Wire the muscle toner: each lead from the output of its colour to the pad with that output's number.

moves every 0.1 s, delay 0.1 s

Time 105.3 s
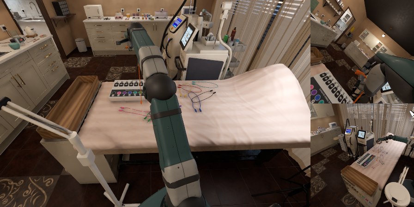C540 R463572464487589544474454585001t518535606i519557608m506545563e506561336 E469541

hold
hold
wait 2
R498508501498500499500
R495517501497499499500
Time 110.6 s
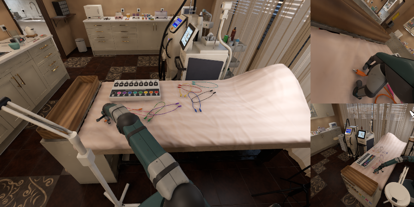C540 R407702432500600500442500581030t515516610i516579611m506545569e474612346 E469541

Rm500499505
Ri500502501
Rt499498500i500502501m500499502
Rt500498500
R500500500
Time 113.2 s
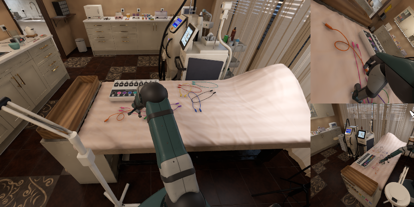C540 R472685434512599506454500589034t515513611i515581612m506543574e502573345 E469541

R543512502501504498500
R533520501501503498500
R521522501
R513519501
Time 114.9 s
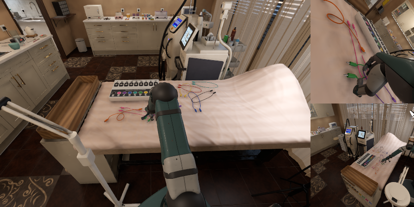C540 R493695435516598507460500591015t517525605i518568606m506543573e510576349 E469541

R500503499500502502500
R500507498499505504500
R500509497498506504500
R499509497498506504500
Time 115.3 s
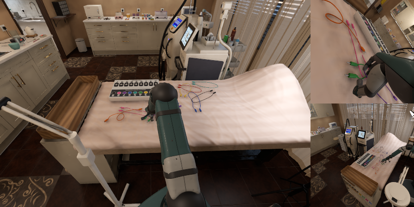C540 R493697434514599506463500593019t517523606i517571608m506543574e510577350 E469541

R499510498499505504500
R499512498500504503500
R500511499
R500508500
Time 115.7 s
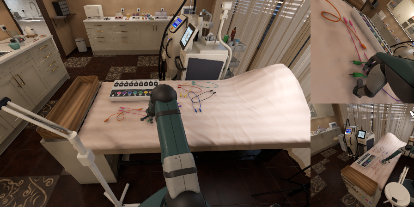C540 R492701433509600503470500595019t517523606i517571608m506543574e510580351 E469541

R500505500
hold
hold
Rt501505500i501495500
hold
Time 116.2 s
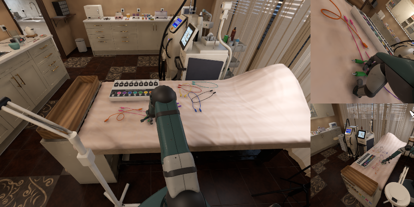C540 R492703433508600503471499596019t517523606i517571607m506543574e510581352 E469541

hold
Ri500496500
Rt500501500i500496501
Rt499497500i500496501
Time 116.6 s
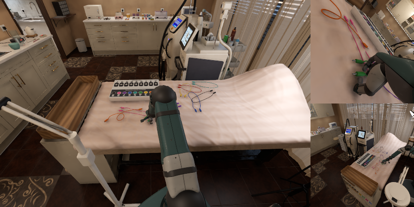C540 R492704433508600503470499596011t518528606i518566607m506543574e510581352 E469541

Ri500496501
Ri501495500
Rt500498500i501495500
Ri500495500
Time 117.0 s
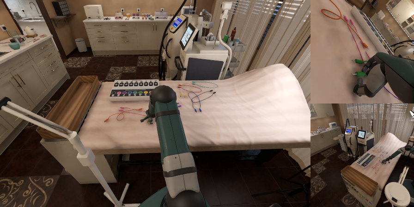C540 R492703433508600503470499596011t517526606i518560607m506543574e510581352 E469541

Ri500496500
Ri500496500
Ri500496500
Rt500502500i500499500
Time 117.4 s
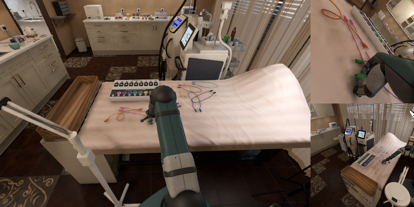C540 R492703433508600503470499596010t517524606i519556607m506543574e510581352 E469541

Rt501505499i501497498m500500498
Rt501508497i501495496m500500497
Ri501494496m500500497
Rt500507498i501492497m500500497
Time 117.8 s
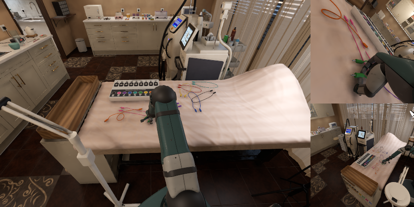C540 R492704433508600503470499596005t518528606i519554606m506543572e510581352 E469541

Rm500500497
Rm500500497
Rm500500497
Rm500500497
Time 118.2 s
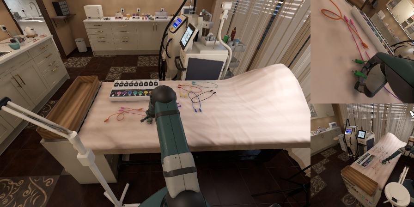C540 R492703433508600503470499596002t518532606i519555608m506543569e510581352 E469541

hold
Rm500500497
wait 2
Rm500501498
hold
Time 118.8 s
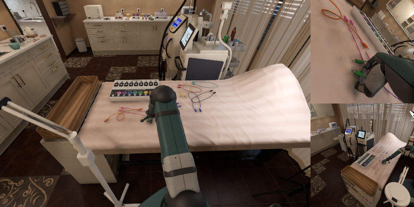C540 R492703433508600503470499596002t518532606i519555608m507544563e510581352 E469541

hold
R501493500t499504497i502491495
R501484500
R501473500i502489493
R500465500500501501500
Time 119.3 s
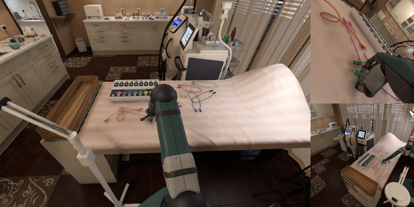C540 R492699433508600503470499596002t518533606i520555608m507545563e510579350 E469541

R498458501
R496453503499501501500
R492451505499501502500
R489452507499501502500
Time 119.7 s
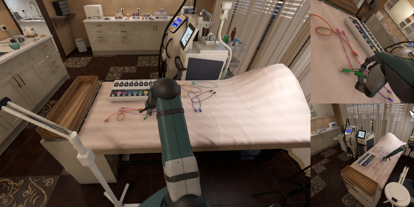C540 R491680434507600503472499596001t518533606i522555608m507545563e511568344 E469541

R486453508
R484453509499500502500
R483453509
R484454509499500502500
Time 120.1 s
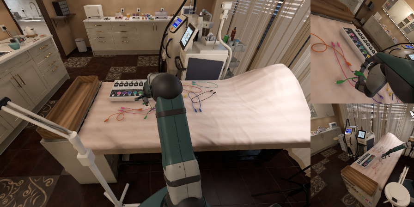C540 R485660437504600501473500596001t518533606i522555608m507545563e511561337 E469541

R484453509
R484454508500500502500
R484453506
R485453503501500502500t501503498
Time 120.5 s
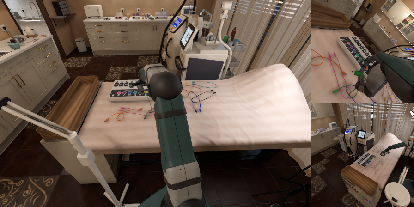C540 R478639441502600501473499596001t518533606i522555608m507545563e509557333 E469541

R486453500502499502500
R487452496503499502500
R489452493504499502500
R490452490504498502500
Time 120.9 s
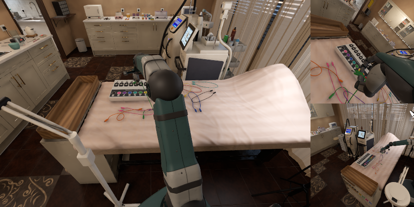C540 R472619440499600505472495596002t519533607i522555608m507545563e509553328 E469541

R491452488505498501500
R491453488505498501500
R491454488505498502500
R492455489504498502500
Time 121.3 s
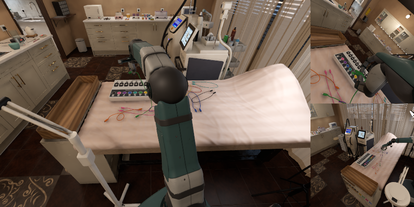C540 R468598436496599512469488594002t519533607i522555608m507545563e510548320 E469541

R495459493
R498462497501499500500
R499466500
R499467500
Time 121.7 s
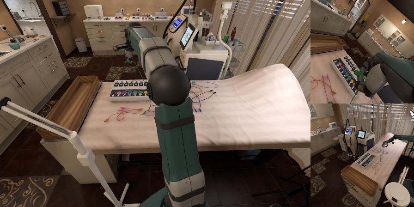C540 R466579433495599515468484593002t519533607i522555608m507545563e510546317 E469541

R500469500
R500471500
R500471501
R500474500
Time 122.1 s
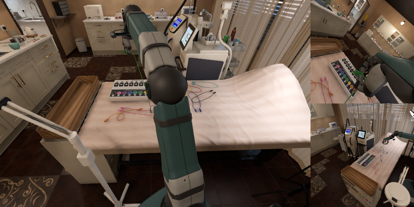C540 R466567433495599515468484593002t519533607i522555608m507545563e509547319 E469541

R500485500
R500495500
hold
hold
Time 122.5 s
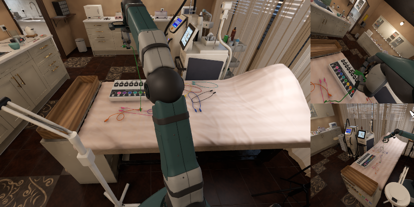C540 R466561433495599515468484593002t519533607i522555608m507545563e508549323 E469541

hold
hold
R505498504501501501500
R510496509502503501500
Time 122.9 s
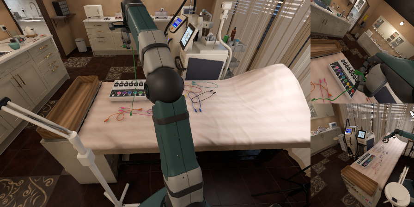C540 R466561434495599515468484593002t519533607i522555608m507545563e508549323 E469541

R518494514503504502500
R525493518505505502500
R530494520506506501500
R532495521506506501500
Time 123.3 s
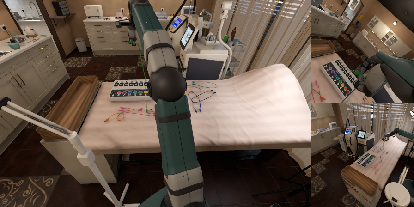C540 R475559440494598521475478594002t519533607i522555608m507545563e510550325 E469541

R532497522506506501500
R532499522507506501500
R533500522507506501500
R533500521507506501500
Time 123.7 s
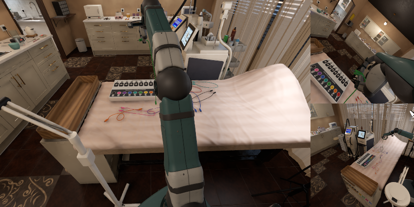C540 R488558450494595531483469594002t519533607i522555608m507545563e514551327 E469541

R533500522507506501500
R532501522506505500500
R530501521506505500500
R529500520506505500500
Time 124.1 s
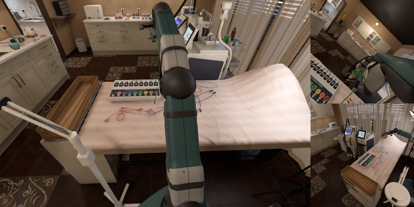C540 R502558460496592539491460591002t519533607i522555608m507545563e518554330 E469541

R523499514505504500500
R515499509503502500500
R507499504502501500500
hold
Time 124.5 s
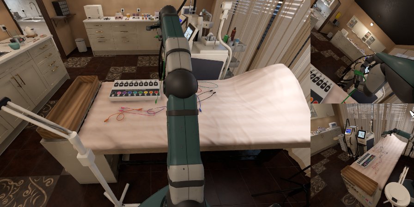C540 R510558465497589545495455589002t519533607i522555608m507545563e521556334 E469541

Rt501503497i499488492
hold
hold
Ri501490493
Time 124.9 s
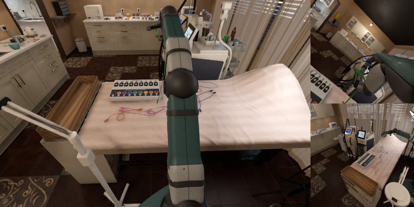C540 R510557465497589546496454589002t521533606i520554608m507545563e521556334 E469541

R500500500
hold
hold
Rt497503498
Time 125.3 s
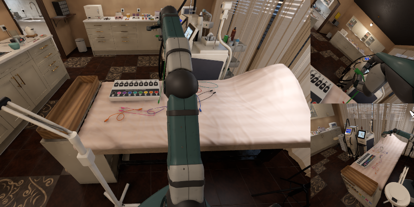C540 R510557466497589546496454589001t522533606i519554608m507545563e521556334 E469541

hold
hold
hold
hold
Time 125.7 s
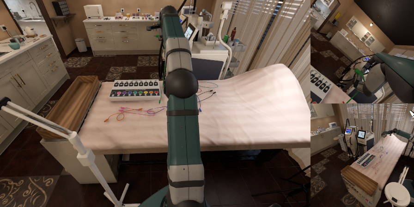C540 R510557466497589546496454589002t521533607i519554608m507545563e521556334 E469541

hold
hold
Rt496503497
hold
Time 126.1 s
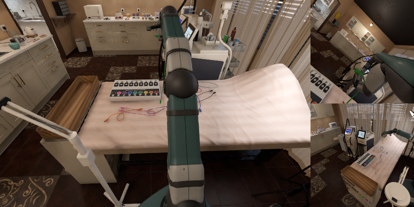C540 R510557466497589546496454589002t521533607i519554608m507545563e521556334 E469541

hold
hold
hold
hold
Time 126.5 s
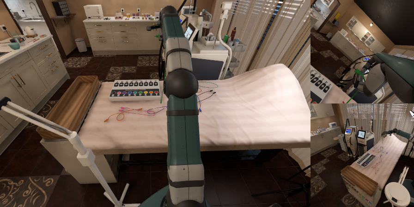C540 R510557466497589546496454589002t520533606i519554608m507545563e521556334 E469541

hold
hold
hold
hold
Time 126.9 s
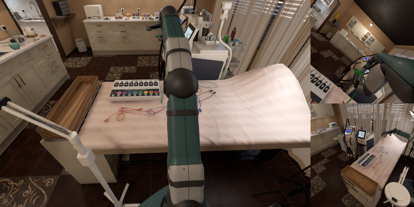C540 R510557466497589546496454589002t520533606i519554608m507545563e521556334 E469541

hold
hold
hold
hold
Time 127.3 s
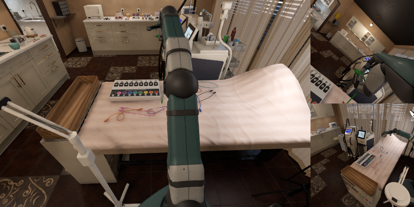C540 R510557466497589546496454589002t520533606i519554608m507545563e521556334 E469541

hold
Rt496503497
hold
hold
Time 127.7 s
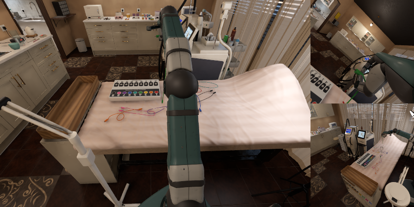C540 R510557466497589546496454589002t519533606i519554608m507545563e521556334 E469541

hold
hold
hold
hold
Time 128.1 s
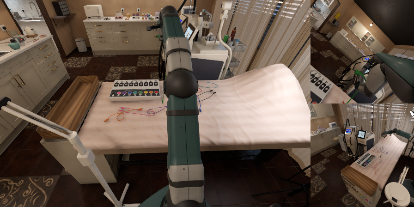C540 R510557466497589546496454589002t518533606i519554608m507545563e521556334 E469541

hold
hold
hold
hold
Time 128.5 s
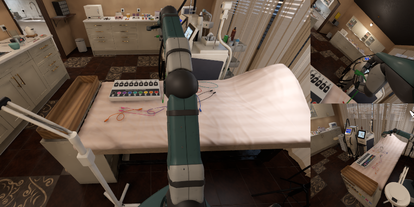C540 R510557466497589546496454589002t518533606i519554608m507545563e521556334 E469541

hold
hold
hold
hold
R502499499499500500500
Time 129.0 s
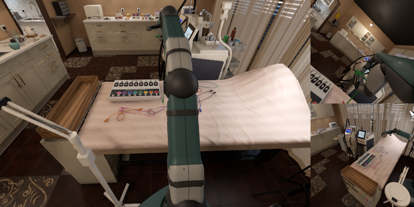C540 R510557466497589546496454589002t518533606i519554608m507545563e521556334 E469541

R504497498
R506495496498501500500
R508494494497501500500t498502499i502489493
R510496494497501500500
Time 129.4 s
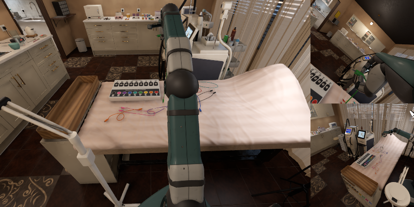C540 R512556464498590543496457590002t518533606i519554608m507545563e521557334 E469541

R511498494497502500500
R511500493497502500500
R511501493497502500500
R511502493496502500500
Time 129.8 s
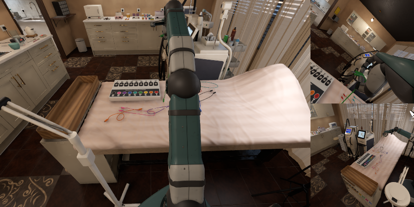C540 R516556461499592539499461592002t517532607i521554608m507545563e522556334 E469541

R511503494496501499500
R511503494497501499500
R511503493497502500500
R510502493497502500500
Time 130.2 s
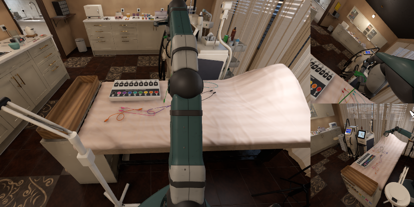C540 R521557458500594535500465594002t517532607i521554608m507545563e524555333 E469541

R510501494497502500500
R507501496497501500500
R505500497t500503498
hold
